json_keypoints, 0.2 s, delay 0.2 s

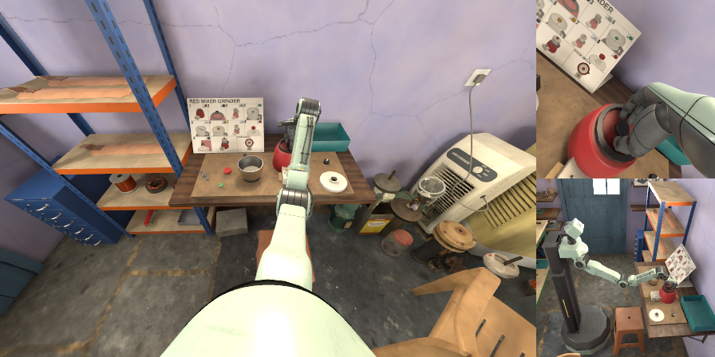R 848 -111 152, 1 -1 -100, 99 11 1, 37, tips 19 27 149, 31 84 150, 8 83 150, -13 49 79. Base. Head 0 46. Camera 110 -1 665, 70 0 -72, 0 -100 0
{"arm": {"points": [846.7, -109.7, 272.5, 820.0, -113.9, 152.1, 877.0, -107.5, 152.9], "thumb": [19.5, 27.2, 148.8], "index": [30.9, 84.0, 149.9], "middle": [7.9, 83.4, 150.0], "ring": [-13.3, 48.6, 79.3]}, "base": [0.0, 0.0, 0.000], "head": [-0.001, 0.803]}

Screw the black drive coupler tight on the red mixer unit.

{"arm": {"points": [847.9, -113.2, 271.2, 827.8, -128.1, 150.7, 871.1, -94.7, 151.8], "thumb": [19.6, 29.7, 148.8], "index": [30.9, 82.0, 149.9], "middle": [7.8, 82.2, 149.6], "ring": [-13.3, 48.6, 79.4]}, "head": [-0.004, 0.803]}
